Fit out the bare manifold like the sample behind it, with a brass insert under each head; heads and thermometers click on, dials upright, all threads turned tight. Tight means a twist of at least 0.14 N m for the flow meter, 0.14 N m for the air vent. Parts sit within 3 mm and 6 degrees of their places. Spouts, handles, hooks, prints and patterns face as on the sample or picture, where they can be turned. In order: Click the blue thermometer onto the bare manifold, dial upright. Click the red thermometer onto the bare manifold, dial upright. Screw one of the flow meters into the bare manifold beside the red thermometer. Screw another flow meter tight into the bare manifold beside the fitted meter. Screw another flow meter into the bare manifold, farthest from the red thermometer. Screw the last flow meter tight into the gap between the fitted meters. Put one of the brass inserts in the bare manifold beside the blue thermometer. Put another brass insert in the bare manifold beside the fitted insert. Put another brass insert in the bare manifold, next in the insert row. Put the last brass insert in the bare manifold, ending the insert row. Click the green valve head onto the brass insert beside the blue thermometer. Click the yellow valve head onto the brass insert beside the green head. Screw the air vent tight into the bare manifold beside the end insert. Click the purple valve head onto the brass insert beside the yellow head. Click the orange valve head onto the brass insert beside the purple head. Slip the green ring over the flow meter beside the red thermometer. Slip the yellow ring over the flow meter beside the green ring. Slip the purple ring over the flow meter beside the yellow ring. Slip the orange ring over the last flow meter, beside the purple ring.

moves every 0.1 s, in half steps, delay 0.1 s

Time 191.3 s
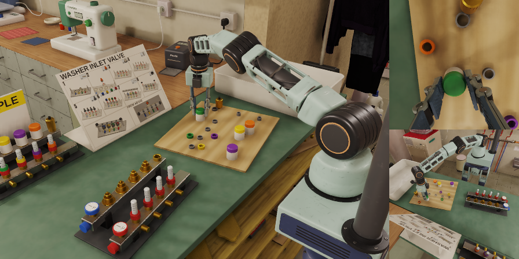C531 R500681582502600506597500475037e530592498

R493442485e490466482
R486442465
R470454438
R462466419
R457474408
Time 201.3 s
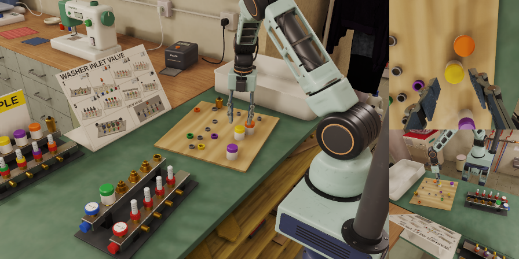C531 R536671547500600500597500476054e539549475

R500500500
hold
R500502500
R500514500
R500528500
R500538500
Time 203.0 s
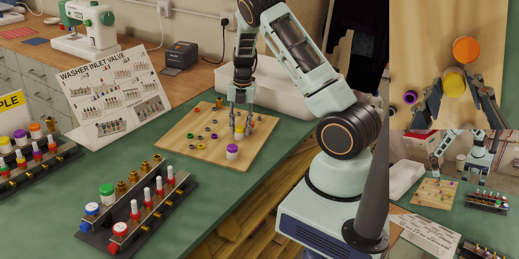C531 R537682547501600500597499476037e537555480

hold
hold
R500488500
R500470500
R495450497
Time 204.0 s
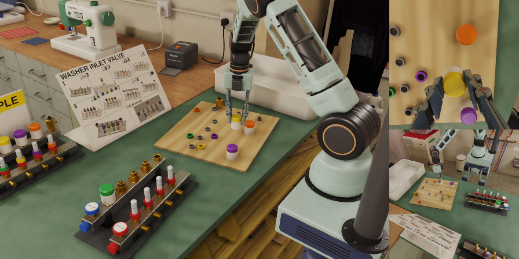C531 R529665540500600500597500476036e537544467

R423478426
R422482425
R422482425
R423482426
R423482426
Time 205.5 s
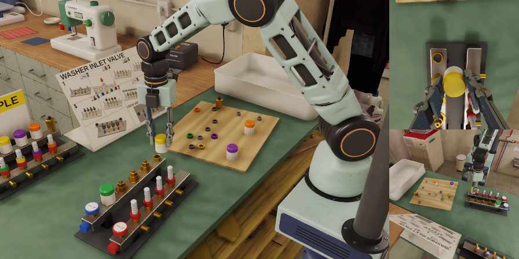C531 R468651480500600500597500476036e526540430

R423486426
R426492429
R431500435
R448512449
R468520469
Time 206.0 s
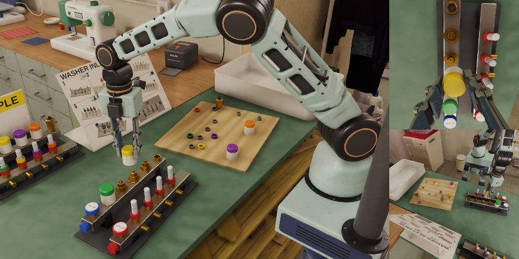C531 R447648461501600500597499476036e519546422

R485518486
hold
R500502500
hold
hold
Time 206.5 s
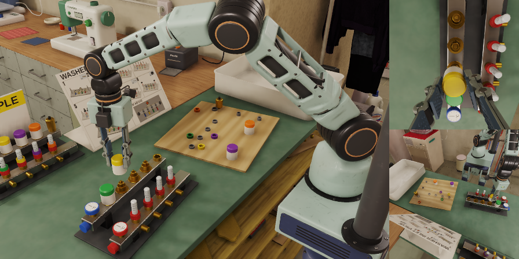C531 R443651456500600500597500476036e516549421

R499508498
R500522494
R499532493
R500532494
R500528497
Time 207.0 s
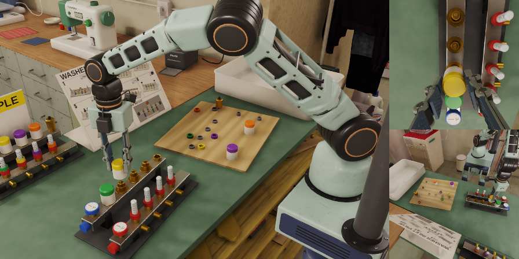C531 R443655455500600500597500476036e515551420

R502524499
R500522500
R500522500
R500522500
R500522500
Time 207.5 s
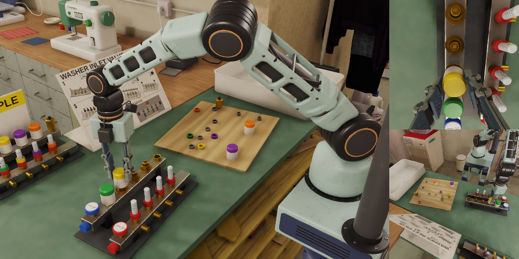C531 R443662455500600500597500476036e513553420

R501522502e490512495
R501526502
R500530500
R500538500
R500538500
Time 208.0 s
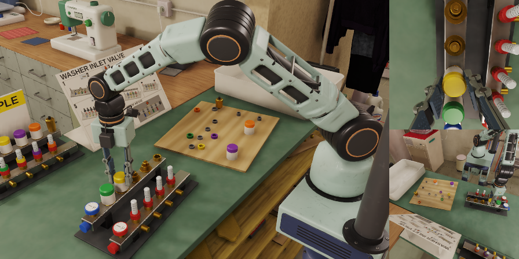C531 R443665455499600500597501476036e512555420

R500532500
R500526500
R500514500
R500506500
R500502500
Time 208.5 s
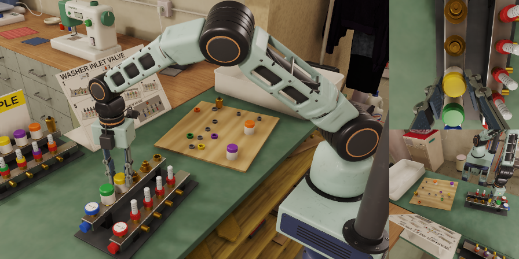C531 R443666455499600500597501476036e512555420

R500500500
hold
hold
R498498501
R500496500500500497500
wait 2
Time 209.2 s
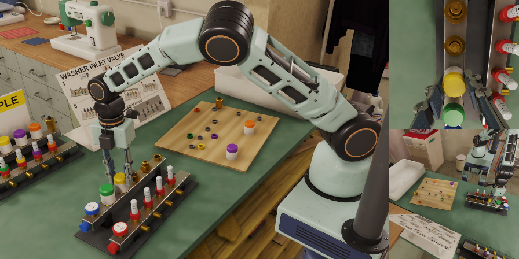C531 R443666455500600500597500476036e512555420

R500496500500500500516
hold
hold
hold
hold
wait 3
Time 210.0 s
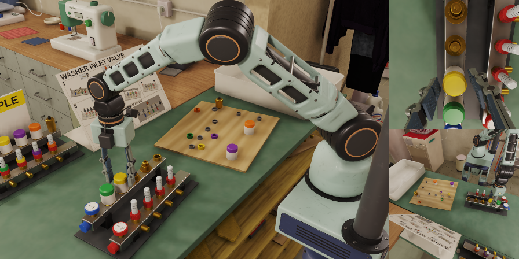C531 R443666455500600500597500476052e512554420

R500498500
R500482500
R501462502
R504446510
R508442525500498500500
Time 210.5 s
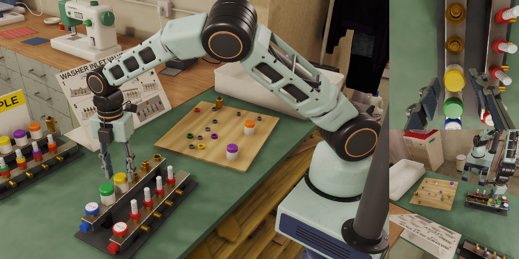C531 R443658456500600500597500476052e514552420

R519454552500484500500
R530472577500468500500
R536488593499454498500
R537496601499444498500
R538502602500438500500
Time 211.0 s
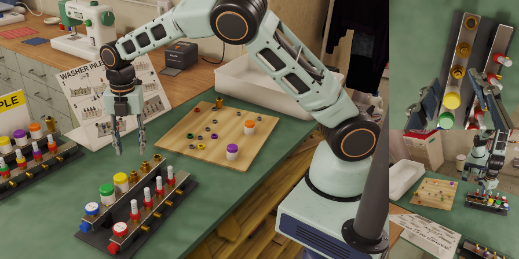C531 R451651477500600500600500509052e518547432

R538502602500438500500
R539502604500436500500
R538504602500438500500e507508560
R538504602500438500500e507512560
R538502602500438500500e511514565
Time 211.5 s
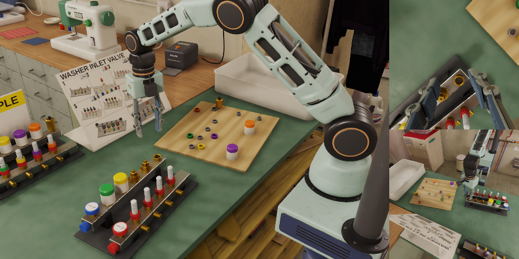C531 R461652505500600500578500563052e521549450

R538502602500438500500e515518566
R538504602498438501500e515522566
R539504604498436501500
R538502602501438502500
R539504601501438502500
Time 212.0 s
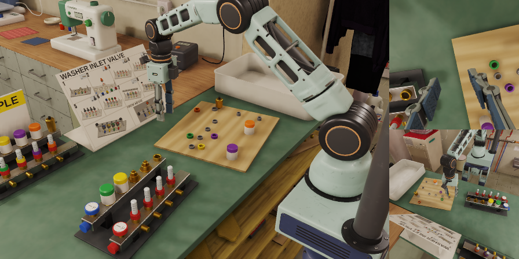C531 R471653530500600499535501594052e524554466

R539504601501438502500
R538506605500436500500
R535508602500438500500
R533516593501438502500
R530522577501440502500
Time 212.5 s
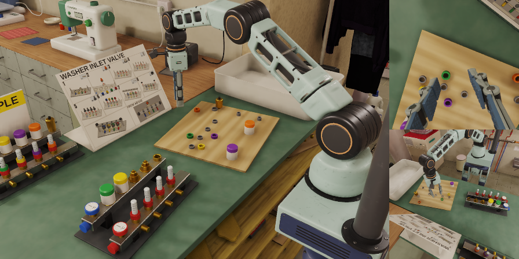C531 R481654558501600499477501597052e530567486

R520526554501448502500
R511528531501460502500
R503518513501478502500
hold
hold
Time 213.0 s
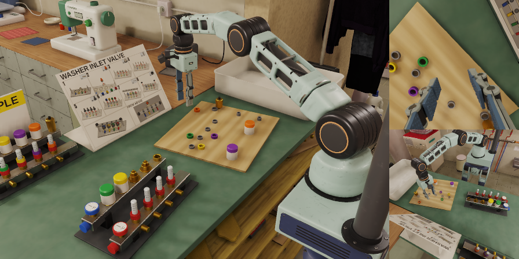C531 R485660569500600500443500583052e533580496

hold
B500499500
B500495500
B499489500
B499484500
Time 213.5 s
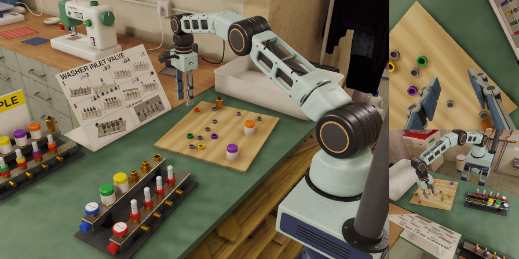C531 R486660570500600500444500583052e534579497

B498479500
B498475500
B498471500
B498468500
B498465500
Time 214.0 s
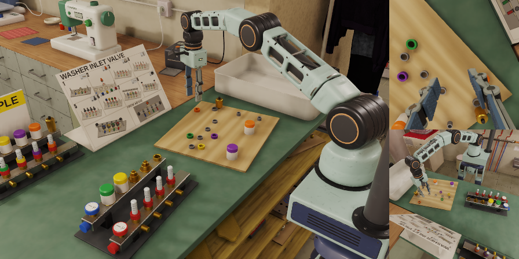C531 R495660579500600500444500583052e542579505

B497464501
B497464501
B497464500
B498465500
B498468500
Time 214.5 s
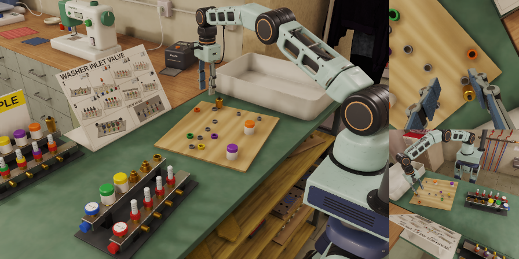C531 R508660593500600500444500583052e555579519

B498471500
B498475500
B498479500
B499483500
B499488500
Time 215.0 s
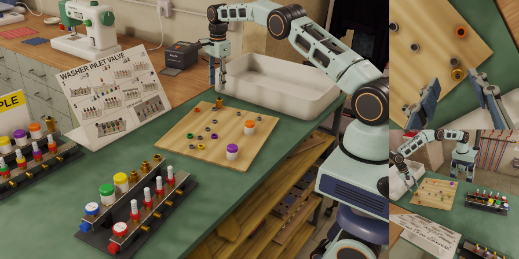C531 R518660604500600500444500583052e565579530

B500494500
hold
hold
hold
hold
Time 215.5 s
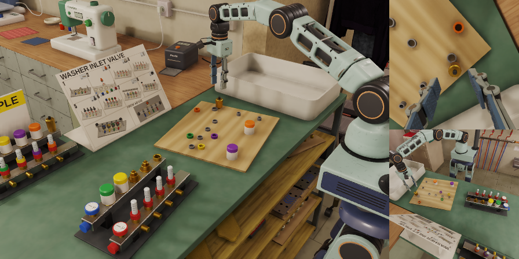C531 R519660605500600500444500583052e567579533

R501516502500500500494
R503534503
R505554503
R507564505
R504566502
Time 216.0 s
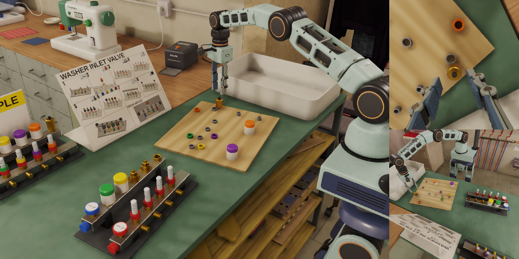C531 R520669606500600500444500583046e567582534

R501560502
R500546500
R500532500
R500514500
hold
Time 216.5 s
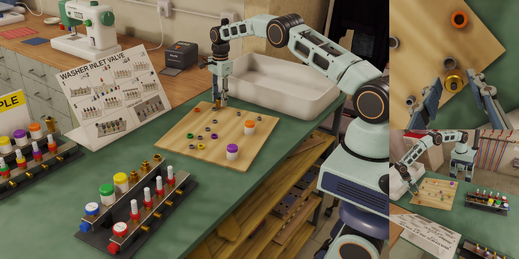C531 R521681606500600500444500583046e566588535

R500500500
hold
R500500500500500500460
R500500500500500500460
R500500500500500500460
R500500500500500500461
hold
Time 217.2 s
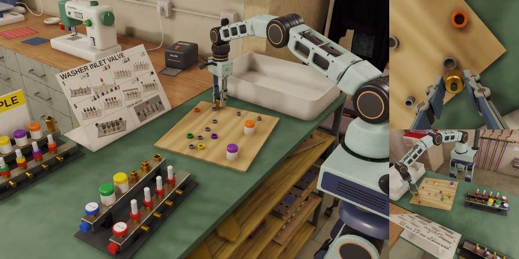C531 R521682606500600500444500583030e566588535

hold
R500496500
R500480500
R500460500
R500440500
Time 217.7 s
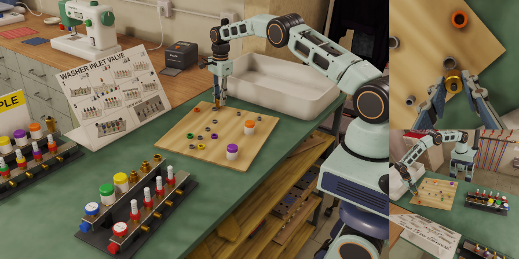C531 R521680606500600500444500583029e567587535

R496430495500498500500
R488436474500486500500
R477448449500472500500
R464460425500458500500
R456472409499448498500
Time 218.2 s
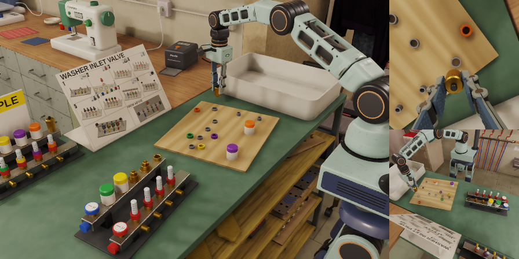C531 R518664601499600500435499576029e567575530

R455480402499442498500
R452484399500442500500
R453486403498444501500
R452488401497444500500
R455488402499444498500e489470457
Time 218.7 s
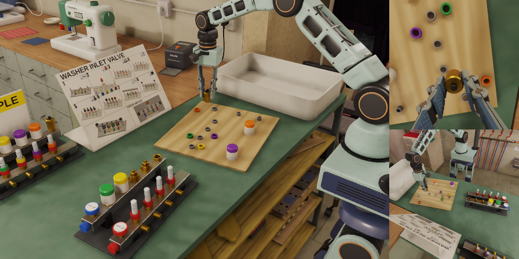C531 R504658572499600500404499528029e565558515

R454486400500444500500e489472457
R453486403498444501500e491478462
R453488403498442501500
R453488403500444500500
R454486400500444500500
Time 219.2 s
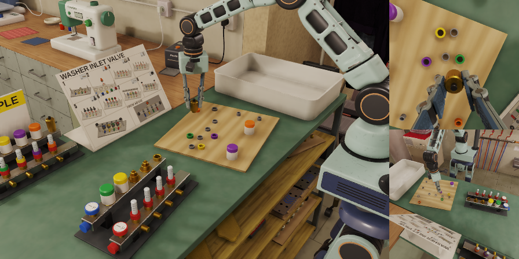C531 R493655548500600500402500480029e563552506

R452486399497444500500
R452488401497444500500
R453488403500442500500
R453488403498444501500
R452488401498444501500
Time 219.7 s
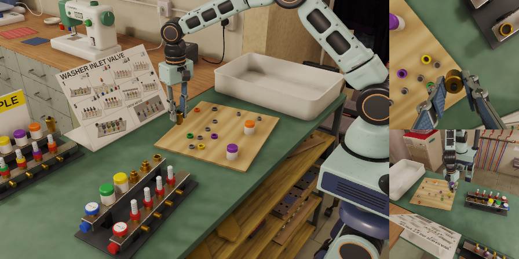C531 R480652521500600500427500432029e559551498

R453494403498444501500
R457500410498444501500
R463508421498444501500
R473518444500452500500
R484524469500466500500
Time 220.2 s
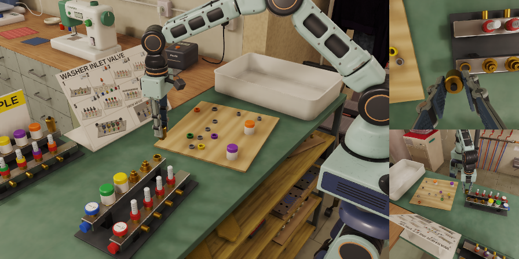C531 R468651495500600500472500404029e552555492

R494516487498482501500
hold
hold
hold
hold
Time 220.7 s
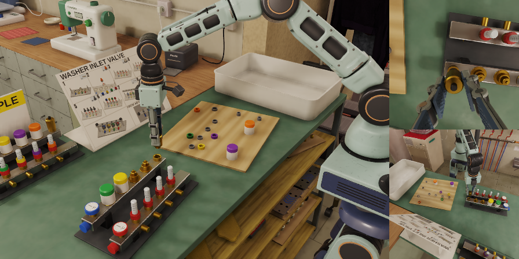C531 R466655491500600499488499401029e550557491

R497518503
R494534505
R494540505
R495534504e491518511
R498526501501500502500e494514511
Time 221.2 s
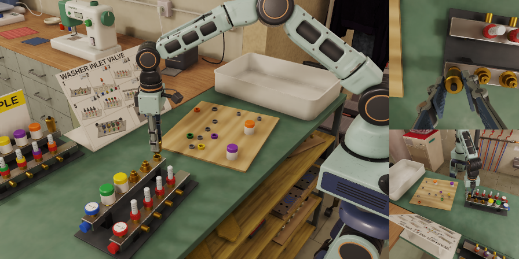C531 R465662492500600499487499401029e547560492

R500520500501502502500e494510508
R500512497500522500500e495504497
R501504502502548499500
R501502502502578499500
R501502502502598499500
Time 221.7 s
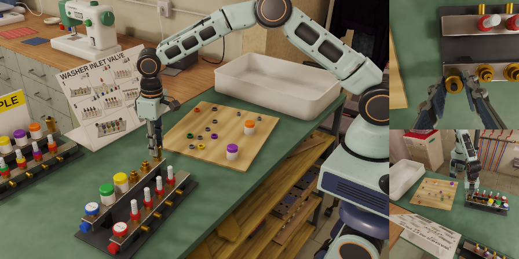C531 R465665492499600500455499411029e546561492

R501502502502606499500
R501502502502610499500
R501502502502610499500
R501502502502610499500
R501502502500610497500
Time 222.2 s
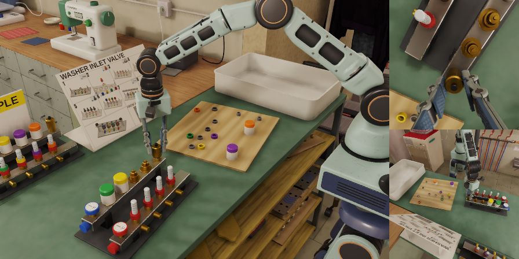C531 R465665492499600500402499482029e546560486

R501502502500610497500
R500502500500610497500
R500502500500608497500
R500502500500610497500
R500502500500610497500
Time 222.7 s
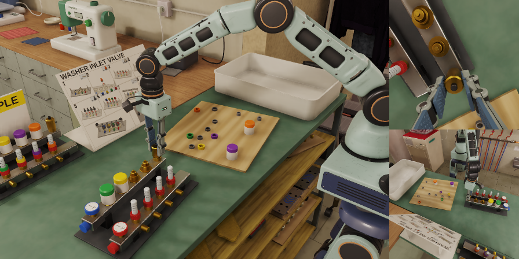C531 R465665492499600500434499575029e544559479

R500502500500610497500e490506467
R500502500500610500500
R501502502500608500500
R501502502500610500500
R500502503502610499500
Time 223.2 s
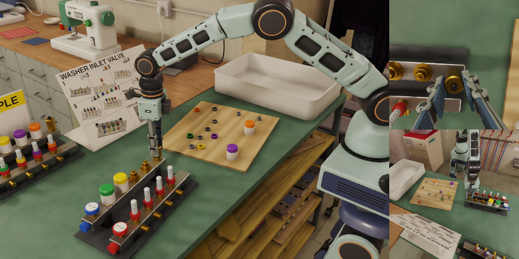C531 R465665492499600500530500595029e543559471

R500502503502610499500
R500502503500608500500
R500502503502610499500
R500502503502610499500
R500502503502610499500e491516468
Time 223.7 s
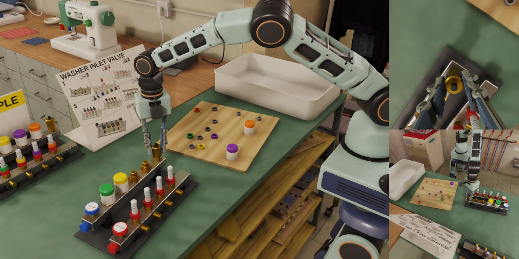C531 R465665492500600500599501512029e541562463

R500502503502610499500
R500502503502610499500
R500502503502610499500
R500502503502610499500
R500502503502610499500
